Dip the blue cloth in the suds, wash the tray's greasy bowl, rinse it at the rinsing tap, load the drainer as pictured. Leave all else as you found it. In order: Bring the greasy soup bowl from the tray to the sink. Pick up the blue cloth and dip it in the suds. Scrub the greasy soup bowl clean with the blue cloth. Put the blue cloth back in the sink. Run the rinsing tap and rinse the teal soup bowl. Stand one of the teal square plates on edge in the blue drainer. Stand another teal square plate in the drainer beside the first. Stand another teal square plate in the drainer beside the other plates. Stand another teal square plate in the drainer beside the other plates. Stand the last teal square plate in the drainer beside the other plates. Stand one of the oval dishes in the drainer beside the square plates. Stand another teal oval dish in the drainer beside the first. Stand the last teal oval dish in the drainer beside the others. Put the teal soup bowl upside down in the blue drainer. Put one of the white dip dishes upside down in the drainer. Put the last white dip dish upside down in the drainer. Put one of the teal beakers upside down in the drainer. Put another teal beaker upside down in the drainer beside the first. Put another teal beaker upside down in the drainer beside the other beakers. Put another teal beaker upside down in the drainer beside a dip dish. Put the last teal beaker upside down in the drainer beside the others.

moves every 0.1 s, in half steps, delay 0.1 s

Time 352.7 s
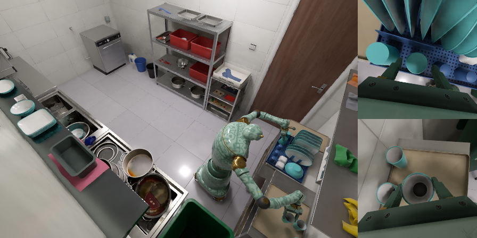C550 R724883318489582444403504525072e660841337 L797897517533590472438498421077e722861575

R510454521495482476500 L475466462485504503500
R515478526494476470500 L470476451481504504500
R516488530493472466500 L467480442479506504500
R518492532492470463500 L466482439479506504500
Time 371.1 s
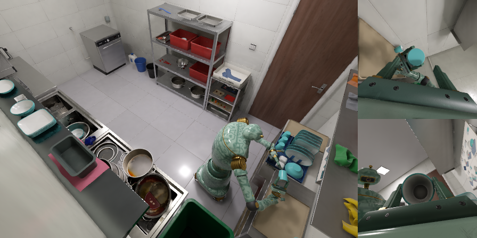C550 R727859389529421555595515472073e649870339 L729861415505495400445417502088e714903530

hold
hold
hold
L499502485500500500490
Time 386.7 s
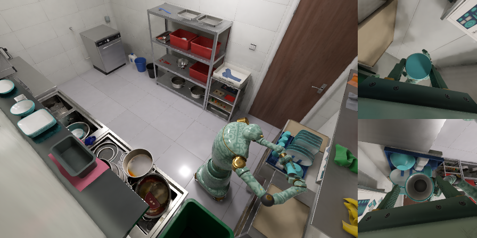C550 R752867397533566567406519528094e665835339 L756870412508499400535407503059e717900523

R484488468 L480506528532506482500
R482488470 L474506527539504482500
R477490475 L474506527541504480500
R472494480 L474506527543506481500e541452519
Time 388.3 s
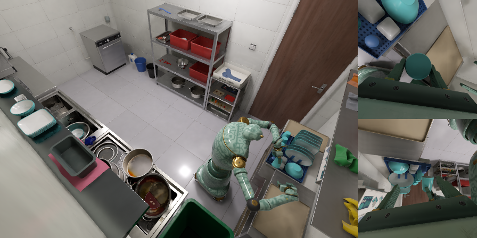C550 R726864381534566567406519529094e637837331 L737875438527587459483463409059e744849526

R462498488 L474498533545506481500
R462500488 L484502535541504482500
R466500489 L497508540534504485500
R471500492 L519522547524502491500
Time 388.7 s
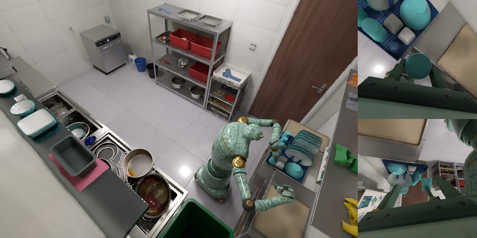C550 R718864378534566567406519529094e629838331 L735876446539591484476493403059e744835520

R481498494 L544536552513502495500
R488498497 L558544555
L562548556502500498500
L555540549e491560560
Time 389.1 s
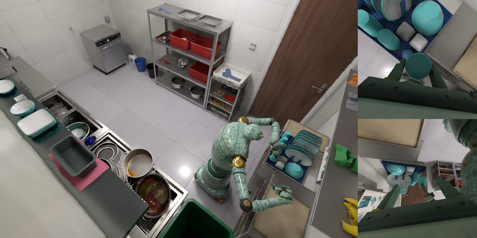C550 R715864377534566567406519529094e626838331 L746885457541591490476500403059e744843532

L540528533
L522516519
hold
hold
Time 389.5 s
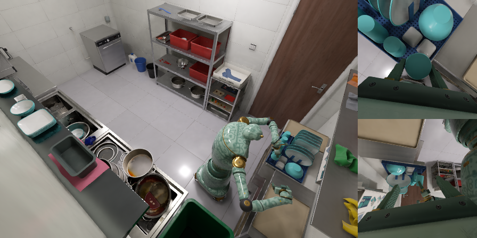C550 R715864377533566567406519528094e626838331 L752889462541591490476500403059e743850538

hold
hold
hold
L500510502
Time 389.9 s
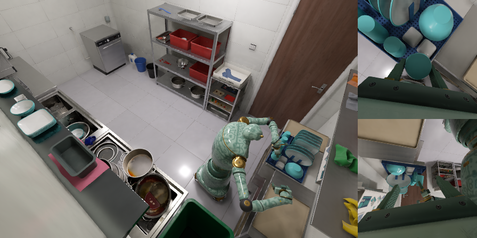C550 R715864377533566567406519528094e626838331 L752889462541591490476500403059e743850538

L500524502
L500538502
L500546500
L500550500
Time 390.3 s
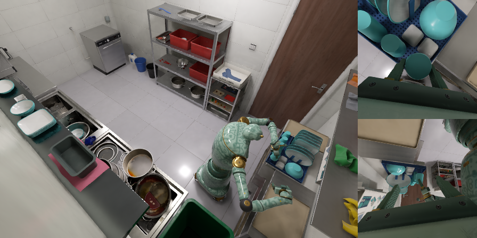C550 R715864377533566567406519528094e626838331 L752897462541591490476500403059e742855538

L500546500
L498540502
L498534502
L498526500
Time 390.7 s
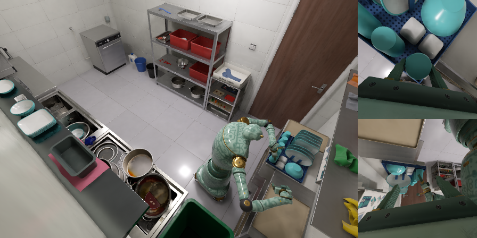C550 R715864377533566567406519528094e626838331 L752906462541591490476500403059e740862539

L500516500500500500517
L500506500
L498502502
hold
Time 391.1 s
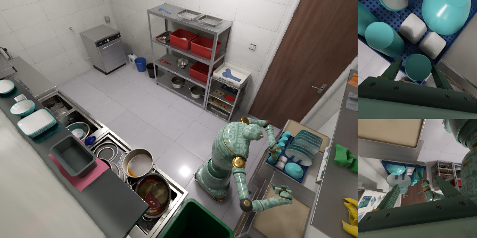C550 R715864377533566567406519528094e626838331 L752908462541591490476500403076e740863539

L498496502
L498484502
L497466503
L496440507
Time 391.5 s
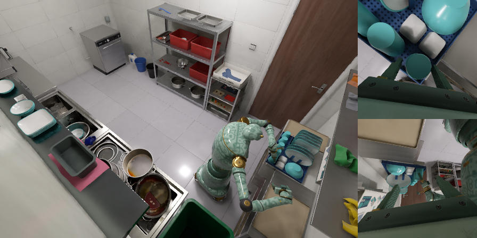C550 R715864377533566567406519528094e626838331 L752905462541591490476500403076e740861539

L497420514500500500514
L505410526
L513406535
L518412541e496446536
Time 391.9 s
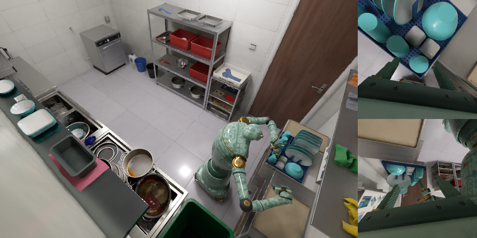C550 R715864377533566567406519528094e626838331 L753887467541591490476500403090e742848543

L520420541
L518440532
L514460521
L506480511
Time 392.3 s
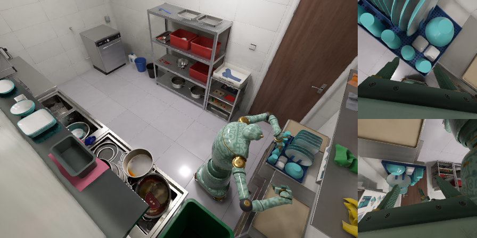C550 R715864377533566567406519528094e626838331 L757874474541591490476500403090e740840550

L501492504
hold
hold
hold
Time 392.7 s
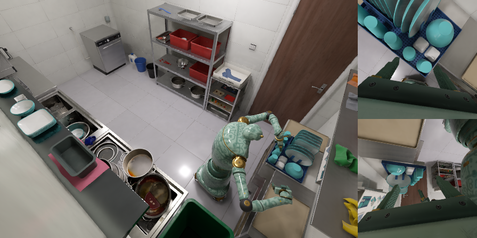C550 R715864377533566567406519528094e626838331 L757873474541591490476500403090e740840550

hold
hold
hold
hold
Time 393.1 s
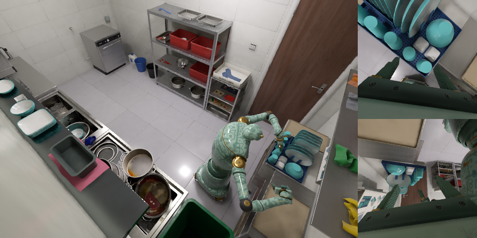C550 R715864377533566567406519528094e626838331 L757873474541591490476500403090e740840550

hold
hold
hold
hold
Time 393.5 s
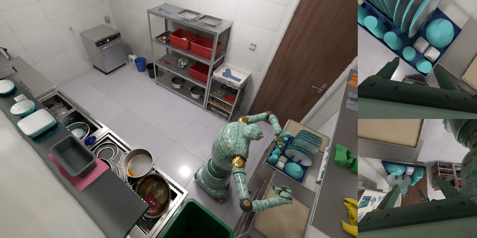C550 R715864377533566567406519528094e626838331 L757873474541591490476500403090e740840550

hold
hold
hold
hold
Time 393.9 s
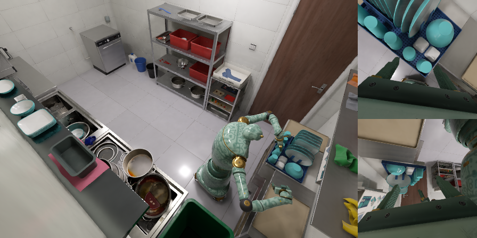C550 R715864377533566567406519528094e626838331 L757873474541591490476500403090e740840550

done
